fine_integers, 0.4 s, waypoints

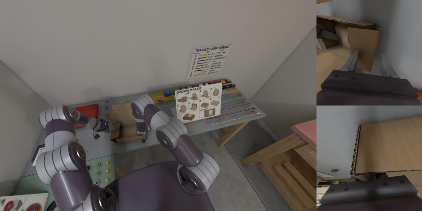R 496 -61 23, 51 -14 -85, 13 99 -9, 29. L 517 191 84, 7 -47 -88, 20 87 -45, 60. Base. Camera 13 -22 849, 63 -19 -75, -29 -96 0
49561,-6147,2252,1429,25893,-1608,2918,51709,19147,8390,2769,29294,-7163,5963,0,0,0

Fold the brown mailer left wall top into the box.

49735,-6263,1223,1577,25559,-1872,2918,51970,14883,6890,2632,29578,-5762,3986,6,14,8
